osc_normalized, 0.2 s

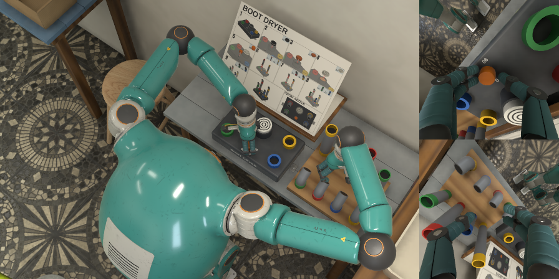R 379 -327 204, 0 0 -100, -78 63 0, 50, tips 0 -34 146, 12 33 147, -12 33 146. L 347 -22 74, -2 -11 -99, 76 65 -9, 34, tips 0 25 144, 12 -26 146, -12 -26 147. Base. Camera -292 -485 1701, 31 32 -89, 63 -77 -6

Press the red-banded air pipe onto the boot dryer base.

[0.005, 0.001, 0.000, 0.000, 0.000, 0.000, 0.19, 0.000, 0.000, 0.000, 0.000, 0.007, 0.005, 0.000, 0.007, 0.000, 0.000, 0.000, 0.004, 0.000, 0.000, 0.000, 0.34, 0.000, 0.009, 0.003, 0.000, 0.000, 0.000, 0.000, 0.000, 0.000, 0.000, 0.000, 0.000]
